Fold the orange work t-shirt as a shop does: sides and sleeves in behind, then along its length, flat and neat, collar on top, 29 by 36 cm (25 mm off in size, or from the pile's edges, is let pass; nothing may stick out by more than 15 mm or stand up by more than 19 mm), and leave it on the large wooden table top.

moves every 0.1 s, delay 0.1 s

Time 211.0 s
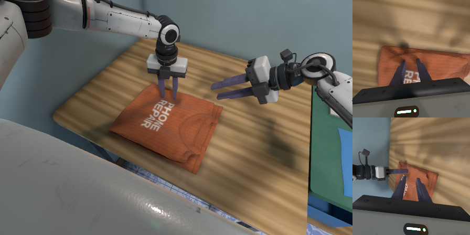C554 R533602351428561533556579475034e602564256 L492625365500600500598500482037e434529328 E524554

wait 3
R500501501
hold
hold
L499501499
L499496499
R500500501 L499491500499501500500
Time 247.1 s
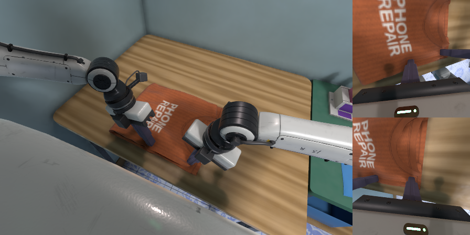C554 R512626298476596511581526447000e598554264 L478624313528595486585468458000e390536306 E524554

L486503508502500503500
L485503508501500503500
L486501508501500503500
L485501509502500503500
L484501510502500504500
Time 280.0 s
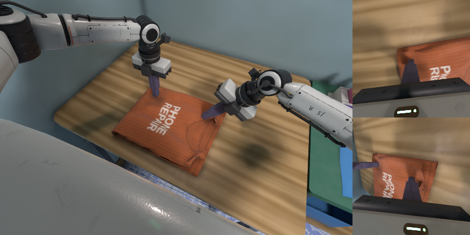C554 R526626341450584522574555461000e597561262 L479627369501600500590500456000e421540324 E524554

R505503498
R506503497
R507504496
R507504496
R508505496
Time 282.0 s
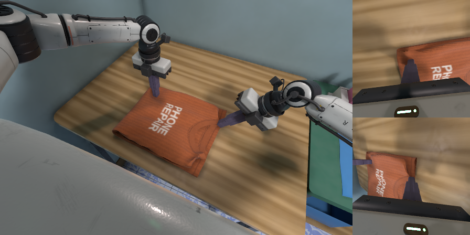C554 R540627333450584523574555461000e608561252 L479627369501600500590500456000e421540324 E524554

R502500499
hold
hold
hold
R501496500
R502492499
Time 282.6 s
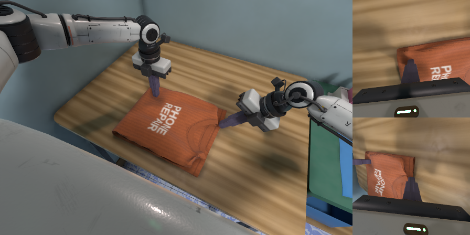C554 R541627333450584522574554460000e608561251 L479627369501600500590500456000e421540324 E524554

R502489499
R502488500499500499500
R501486500499501498500
R499485498499501498500
R500486497498500497500
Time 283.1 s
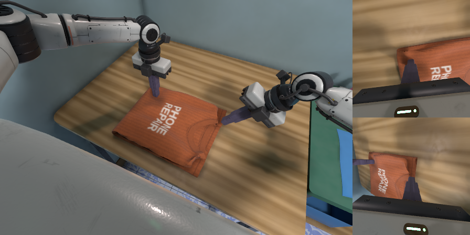C554 R542619332452585522575552459000e610557252 L479627369501600500590500456000e421540324 E524554

R500487497498500497500
R498489497498501497500
R498491496
R498493497499500498500
R500495498
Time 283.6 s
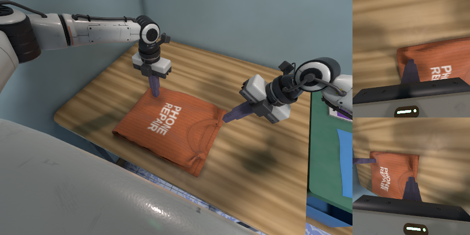C554 R541613330457588520577547457000e611552253 L479627369501600500590500456000e421540324 E524554

R499497499
R499499500499500500500
hold
hold
R498500499 L498499500
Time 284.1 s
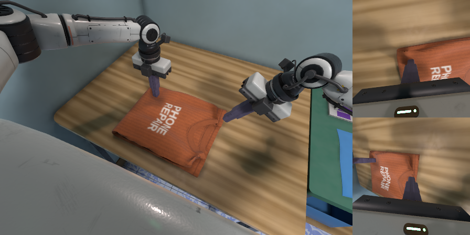C554 R541612329458588519577547457000e611552253 L479627369501600500590500456000e421540324 E524554

R496500497499501499500 L498495500
R494499496499501498500 L499490501
R492498495499501498500 L500485501
R491498494499501498500 L500483500
R490499492498501497500 L499483499
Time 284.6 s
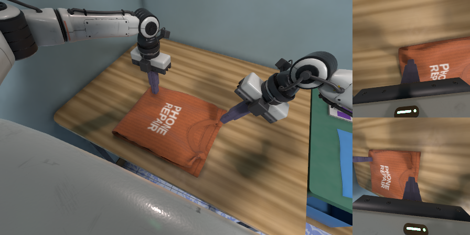C554 R538612327460590519578544455000e610551254 L478622369500600500590500456000e420539324 E524554

R489499491498501497500 L499483497499501499500
R488498491498501497500 L498484494498501498500e493492498
R487499491498501497500 L495485489498500498500e486491495
R486499490498501496500 L492485483499500498500e481493493
R486500489497502496500 L489488478498500498500e477495491
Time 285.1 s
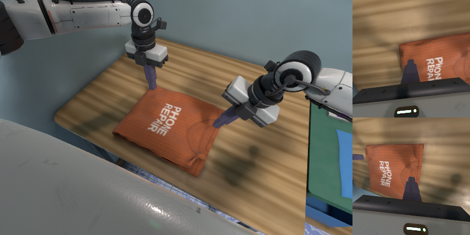C554 R531612322467593516579536451000e607549258 L476613364503600499589497455000e413535322 E524554

R485499489497502496500 L489489477498500497500
R485500489498502496500 L489494476498500497500
R485500489498501496500 L490497477498500497500
R485501488497502496500 L491500477497500497500
R485501488497503496500 L492500478497500497500
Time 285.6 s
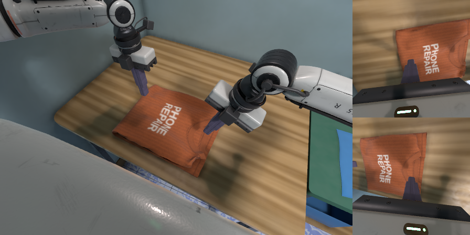C554 R523611316474596513580529447000e602547262 L471609353508600496589491456000e403534316 E524554

R485502489497503496500 L492500478497500497500
R486503489497503497500 L492500477498500497500
R486504490498503497500 L493500478498500497500
R487505490498503497500 L493500479498500496500
R488505491497503497500 L493500480498500497500
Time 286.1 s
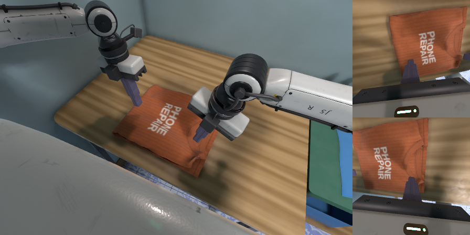C554 R515613310481598510578521442000e595546268 L467609340514599493588484456000e393534309 E524554

R488505491498503497500 L494500480498500497500
R490505492498502497500 L496500482498500497500
R491505493498502498500 L496500484498500498500
R492505494498502499500 L496500486498500498500
R493505494499502499500 L496500487
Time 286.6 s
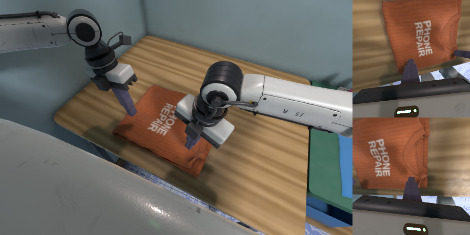C554 R510616305487599506576514437000e588546271 L464609330519598490587478457000e386535302 E524554

R494504495499501498500 L497500489499500499500
R495502496499501498500 L498500492
R498501498
hold
R500500500 L500500500
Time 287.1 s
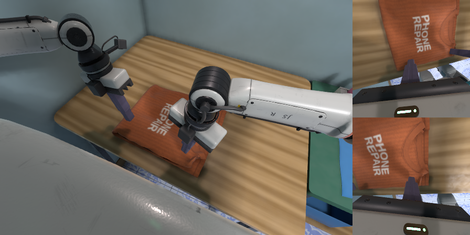C554 R508617303490599505575511435000e585547273 L463609326521597489587476457000e383535298 E524554

hold
L500500499500500499500
R500502500 L502500498
R501504500 L505500496499501498500
R503506501 L508500495499501498500
R503507501 L509501494499500497500
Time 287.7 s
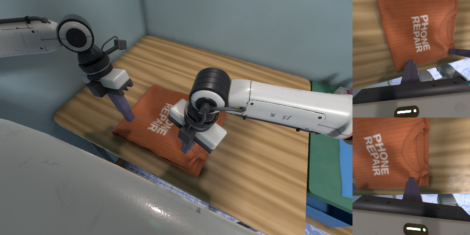C554 R508618303489599505575512435000e585547273 L464609325523597488586474457000e383535298 E524554

R503508500 L511501492498500496500
R504508500500500501500 L512501491498500496500
R504508499 L514502490498500496500
R505507498500500500500 L515503489498500495500e502498503
R505506498499500498500 L516503488497500495500
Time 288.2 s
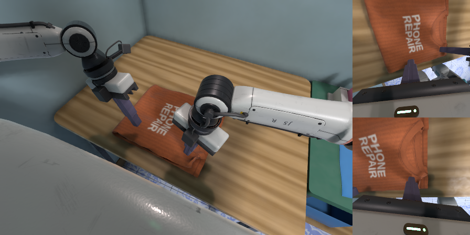C554 R510622303488599505575512435000e587549271 L470610321529595485585468458000e383536299 E524554

R505505498499500497500 L517503488497500495500
R506505497499500497500 L517505488498500494500
R507504497499500497500 L516506488498500494500
R507504497499500498500 L516508487
R507505496499500498500 L516511487499500498500
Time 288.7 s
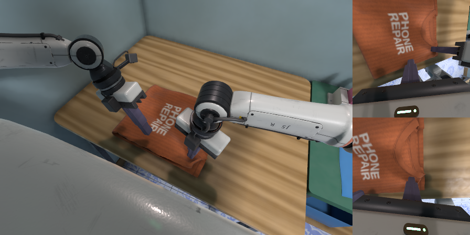C554 R513625302493600504576508435000e587550271 L479613314538590481581457459000e385537301 E524554

R507506496 L514514490
R507505496 L509516493
R506506497 L505516497
R504506498 L502515499
R502506499 L501513500
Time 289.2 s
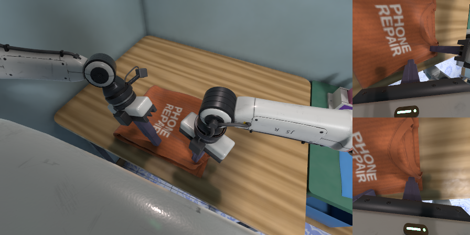C554 R516628300494600503576506435000e589551270 L486621310540590480580456459000e389540305 E524554

R501506499 L500511500
R502506499
L500502500
hold
hold
R502506499499500499500
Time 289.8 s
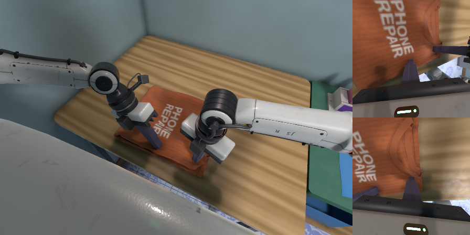C554 R517628300494600503576507435000e589551270 L486625310540590480580456459000e390541306 E524554

L500502500
L500503501
L500503501
L499502501500499501500
L498501501500499502500
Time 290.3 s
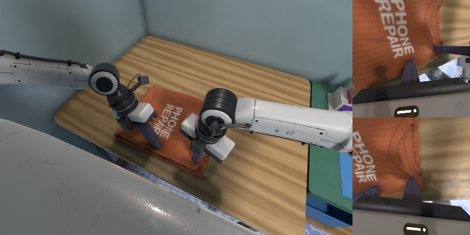C554 R517628300494600503576506435000e589551270 L486626310540590481580456460000e390541306 E524554

L496501502500499502500
L494502503
L493502504501500502500
L492502505501500503500
L492502505501500503500
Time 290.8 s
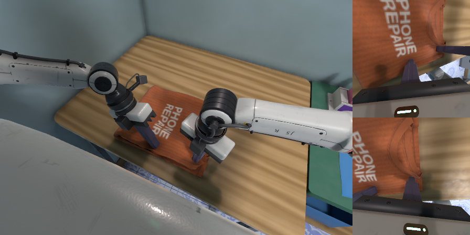C554 R516628301494600503576506435000e589551270 L483626311537591481582459460000e389541305 E524554

L491502505501500503500
L489502506502500503500
L488502507502500503500
L488502506502500503500
L487502507501500504500
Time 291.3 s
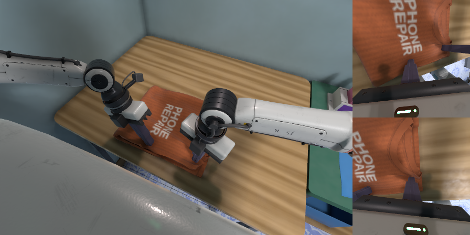C554 R516628301494600503576506435000e589551270 L478626314533593484583463459000e388540304 E524554

L486502507501500504500
L486502507502500504500
L486502507502500504500
L485502508502500505500
L484502508502500505500
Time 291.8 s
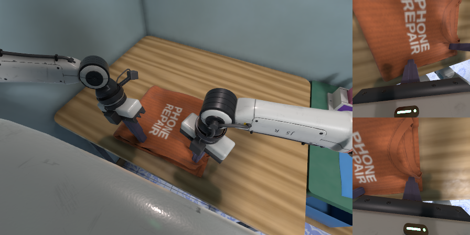C554 R516628301494600503576506435000e589551270 L471626317527595487585470458000e386539302 E524554

L485501508502499504500
L485501508502500504500
L485501507502500505500
L486501507502500505500
L487500507502500504500
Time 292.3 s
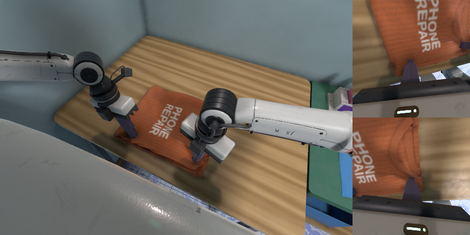C554 R516628301494600503576506435000e589551270 L462626320519598490588479457000e384538299 E524554

L487500507502500504500
L488501506502500503500
L488502506501500503500
L488501506501500503500
L490500506502500503500
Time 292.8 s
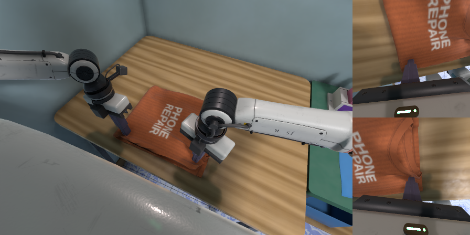C554 R517628301494600503576506435000e589551270 L456627323514599493589485457000e382538298 E524554

L491500506502500503500
L491500505501500503500
L491500504501500503500
L492501504501500502500
L494502504501500502500
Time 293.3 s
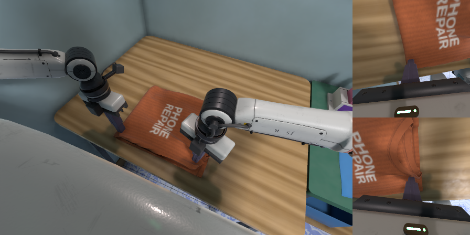C554 R517628300494600503576506435000e589551270 L451626326508600496589490456000e381538296 E524554

L494502503
L495503503500500501500
L496503502500500501500
L498503501
hold
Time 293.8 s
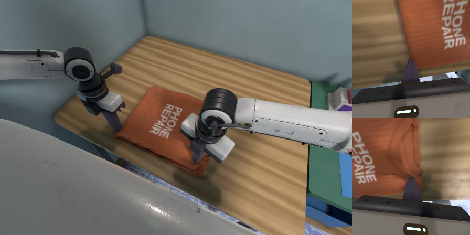C554 R517628300494600503576506435000e589551270 L448628327506600496590493456000e381538296 E524554

hold
hold
R502503499 L500497501
R502500499 L500493501
R501496499 L500490500
R501492499 L500488500
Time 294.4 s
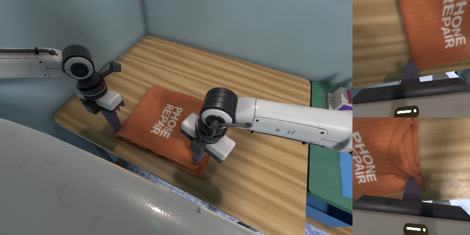C554 R517627300495600502576506435000e589550270 L448625327506600496590493456000e380537295 E524554

R500490500501499501500 L500488500
R499490501501499503500 L500489500
R499491501502498504500 L505491500501500501500
R499491500503498505500 L509493501502500502500
R498492499504498506500 L512496502502500503500
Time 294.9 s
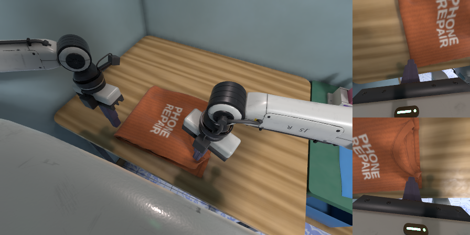C554 R516622300489599505577512437000e593548268 L450619327505600498590495456000e381536296 E524554

R499492498504498506500 L513499501501500503500
R499493498503497506500 L511505502501501503500
R499494497503497506500 L507511502501501502500
R500496497503498506500 L504514501501500501500
R500496497503498505500 L502513500501500501500
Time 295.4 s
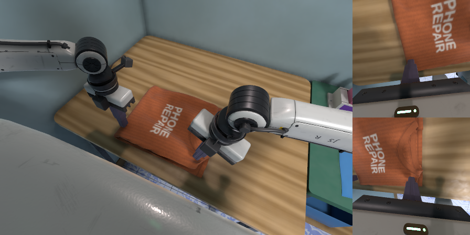C554 R516619299478597511578524442000e599549264 L455622328500600500589500455000e386538301 E524554

R500497497503498505500 L500512500
R500499497502499504500 L500512500
R500500497501499503500 L500510500
R500499498501499502500 L500508500
R500500499501499501500
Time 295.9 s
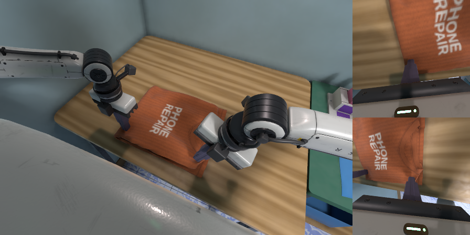C554 R516618297471595514577532445000e605550259 L455628328500600500589501455000e387540303 E524554

hold
hold
hold
R500500499500499500500
R501500497501498500500
R501502495501497500500
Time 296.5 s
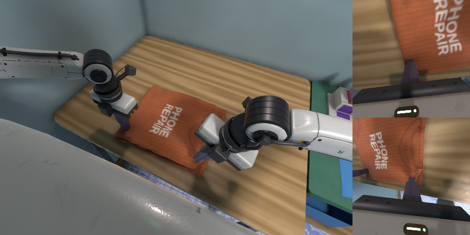C554 R516618297470594514578533446000e606551259 L455628329500600501589501455000e387540303 E524554

R501503495502495500500
R500505495502494499500
R501507494502494499500
R501509495502495499500
R501511497501496500500
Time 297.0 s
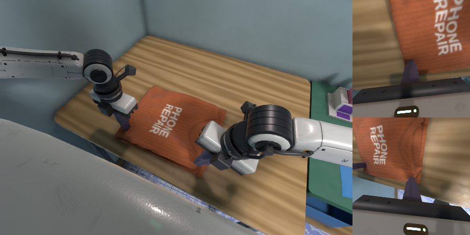C554 R517620294469594515582534455000e607551257 L455628328500600501589501455000e387540303 E524554

R500512499
R501513500
R501512500
R500510500
hold
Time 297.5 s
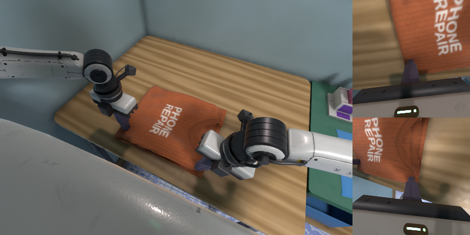C554 R517626293469594515584535458000e607555255 L455628329500600501589501455000e387540303 E524554

R500502500
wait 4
R500501500
R500502501
hold
R500502500
